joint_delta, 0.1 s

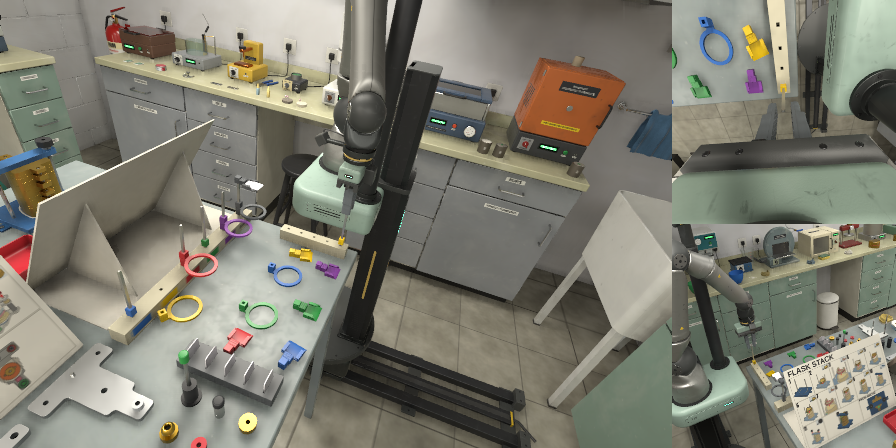R joints -60 7 49 138 -9 38 116, -56 304 149, 0 0 -100, 0 -100 0, 18. Torso joints 569. Base. Camera -189 986 591, 18 -79 -58, -94 -32 14

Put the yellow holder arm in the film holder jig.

R480528487509460473540500 B500500500
